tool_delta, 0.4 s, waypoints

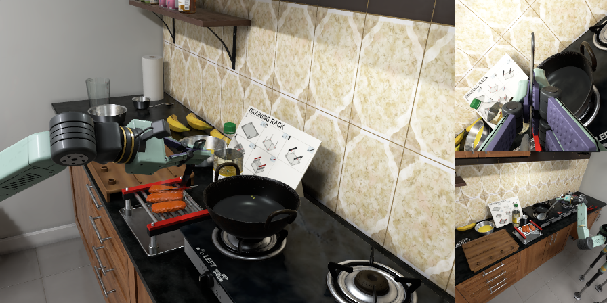R -45 338 776, 78 31 55, 22 67 -70, 1. Base. Camera 699, 1 39 92, 100 -4 0

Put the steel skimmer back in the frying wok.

R603477557529482497499
